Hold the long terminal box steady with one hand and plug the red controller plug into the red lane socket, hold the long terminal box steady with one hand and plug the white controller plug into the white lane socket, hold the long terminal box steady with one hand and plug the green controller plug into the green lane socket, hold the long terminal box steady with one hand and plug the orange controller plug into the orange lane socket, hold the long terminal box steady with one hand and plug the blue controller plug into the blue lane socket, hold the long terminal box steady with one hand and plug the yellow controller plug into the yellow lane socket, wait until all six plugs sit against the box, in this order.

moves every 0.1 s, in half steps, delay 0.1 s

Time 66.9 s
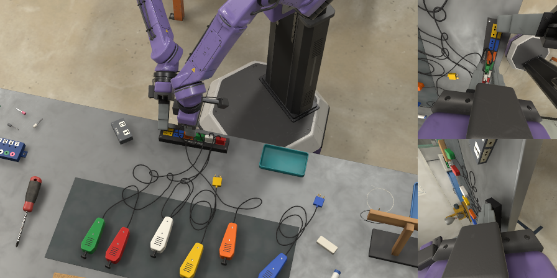C561 R456933502494551414503586550000e441891630 L477922495500600500523500597023e526801523

R516444518500500500514 L641464415500468500506
R535410520495494497507 L648480411502452499500
R556388515486490493508e476474518 L651492411500442497504
R575380507480484489500e485484513 L652502410500434497500
R584384502475482487514e494494505 L652510410499432498505
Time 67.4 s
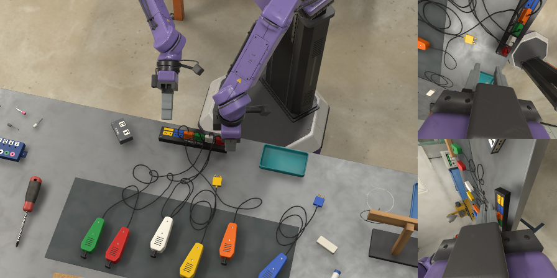C561 R459924505495549413503587549004e437887633 L504911479499600500503500600033e545795520

R575406495477482488500e501502502 L651518409500430500500
R560430496481484490500e504508499 L651526409500430500505
R536460495486488493500e504508499 L650534410500430497500
L647542413500430497500
R504494499 L633548419499430498500
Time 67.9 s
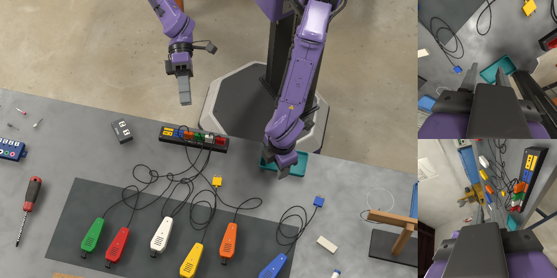C561 R474903505510535407506593536020e437887634 L538915458499600501451499587043e556799513

R500498500499500498500 L617554430499430498500
L592558447499434498500
L567558461499440498500
L540548476499452498500
L521536487499466498500
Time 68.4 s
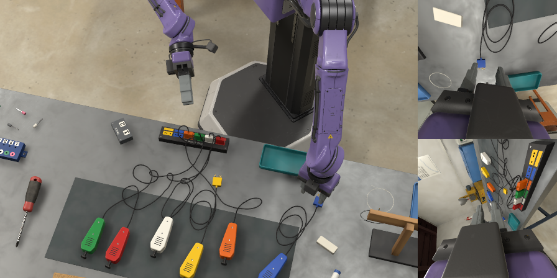C561 R475902505511534406506594534020e437887634 L560926445499600501416498555043e561810502

hold
L503510500499492498500
R501500502
hold
hold
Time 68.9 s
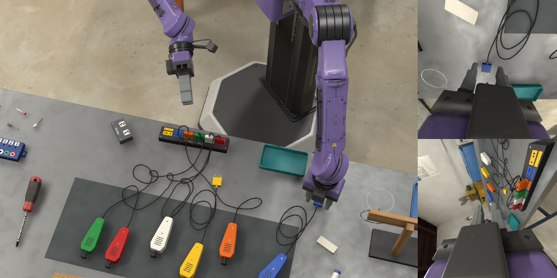C561 R475902505511534406506594534020e437887634 L562931443499600500409499541043e560813499

L500502500500500500492
L499514498
L500528497500498500500
L500538497
L500540497
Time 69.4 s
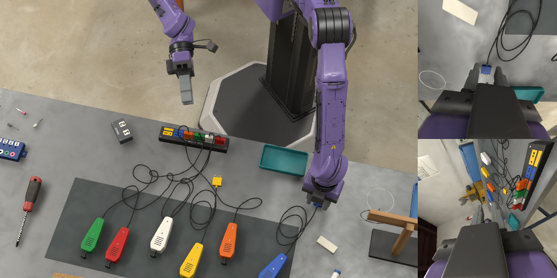C561 R475902505511534406506594534020e437887634 L562934443499600500409499541035e560815498

L500532500
L500520500
L500510503
L498504501
hold
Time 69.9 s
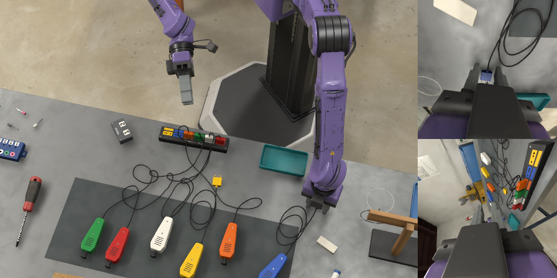C561 R475902505511534406506594534020e437887634 L562939443499600500409499541035e560819496

hold
L500500500499498498465
hold
hold
L500500500500500500500
hold
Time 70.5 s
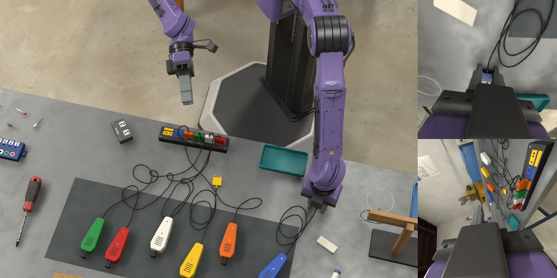C561 R475902505511534406506594534020e437887634 L562939443500600500408500540024e560819496

hold
L494484502
L484466509500502500500
L453442522501506502500
L419426538503512503500
L383422554505524506500
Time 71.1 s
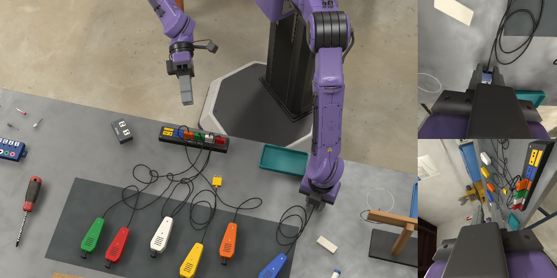C561 R475902505511534406506594534020e437887634 L560935444500600500409500541024e558815498

L359426567509538508500
R503502500498500501500 L344436574511548509500
R508506501498500504500 L338446579512554511500
R517514498498502507500 L335454582513558512500
R521520497496504511500 L334458583512558514500
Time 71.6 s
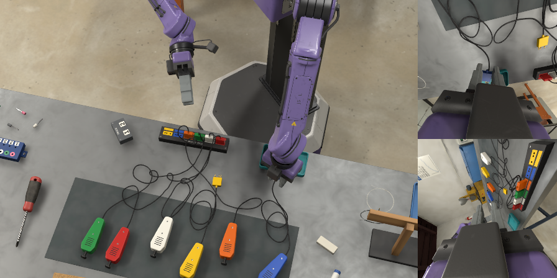C561 R475903505510533406506594534020e438888634 L531920457495600505422493563024e550804508

R523524490495504512500 L331464583512560514500
R522524486495504512500 L331468583512558514500
R520524480495504512500 L335476582513558515500
R516522476495504512500 L343482581513558515500
R515520471495504512500 L363490571513558515500
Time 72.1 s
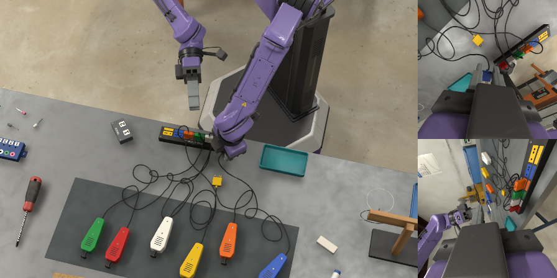C561 R480907503506531405499595531020e442893631 L500914472492599515452483586024e542802512

R509518468495504512500 L386498561512554514500
R505516466495504510500 L420506545509542511500
R504512465497502508500 L448510532507530508500
R503512461 L475510517
R502512456 L488504508503508503500
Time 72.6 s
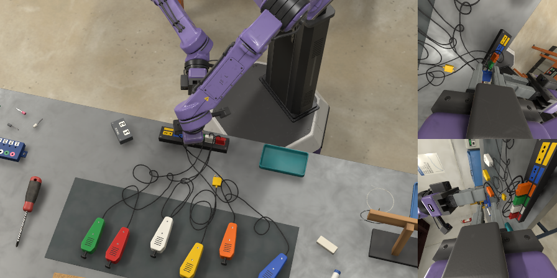C561 R482911496501528404492596528020e448896626 L475913486491596527489473596024e534808509

R502512456 L497502503
R501510462
R500508473
R500506482
hold
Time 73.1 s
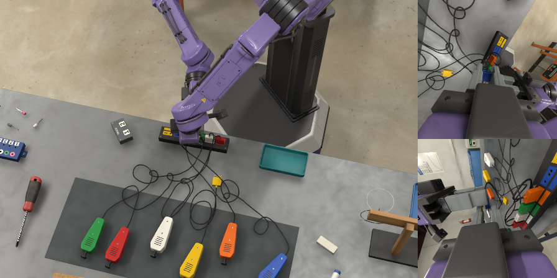C561 R482914487500528404491596528020e453895619 L474914486491596528493471596024e534810508

R499500496500500500480
Re507508502
R500500500
hold
hold
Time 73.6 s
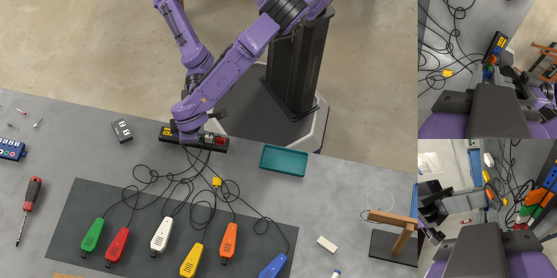C561 R482914486500528404491596528009e455896619 L474913486491596528493471596024e534809508

R500498500
hold
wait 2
L500500503500500500515
L500500503500500500511
hold
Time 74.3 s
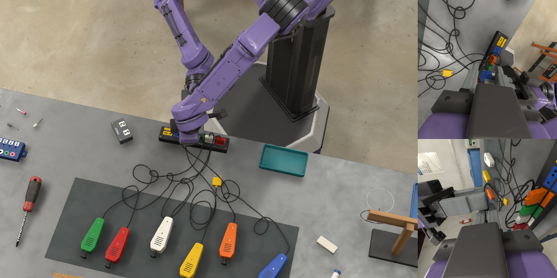C561 R482914486501528404491596528009e455896619 L474913487491596528493471596039e534809508

L500500500
L502496499
L500484494
L502468490
L504452486
L505446485500502500500
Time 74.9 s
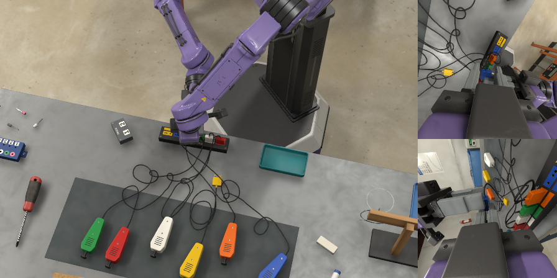C561 R482914486501528404491596528009e455896619 L474911486491596528493471596035e535809508

R498500501499498511500 L502450487501516502500
R496500501500494524500 L499462490504534505500
R493498501497486545500 L495474494508564509500
R490498501497480561500 L493482495512588511500
R489498499498478574500 L493486495513604512500
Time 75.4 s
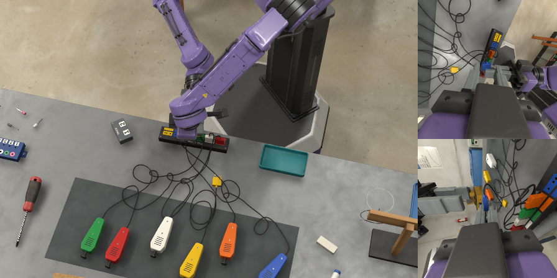C561 R482914486500527404479594527009e454894618 L474902483494595531510470595035e538808508

R487500501497476579500 L493488495515610514500
R487500501497476582500 L495490497515614514500
R487500503497476582500 L496492498516614515500
R489498502499476581500 L496492498515614514500
R489498502499476578500e485450489 L497494500515610514500
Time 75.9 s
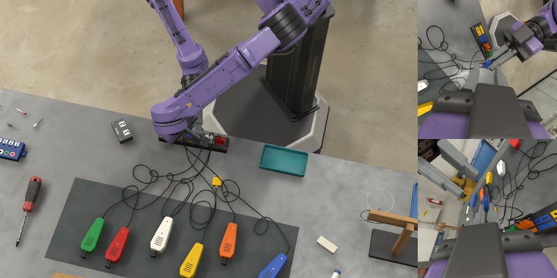C561 R479914486502525403428568516009e448883616 L473900483513592538576466556035e533818502

R490498501498480565500e489460494 L500502503512592511500
R493500501498484549500 L502514506509568508500
L508528512505540506500
R498500501501496513500 L513538515503520503491
L514542517
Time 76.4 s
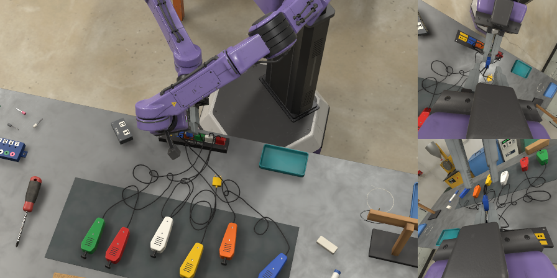C561 R477913486504525403405532505009e446875615 L473900483528590533595470501035e528823501

L513540515
L509532511
R500498500 L507522508
L504512505
L503504503500498500474
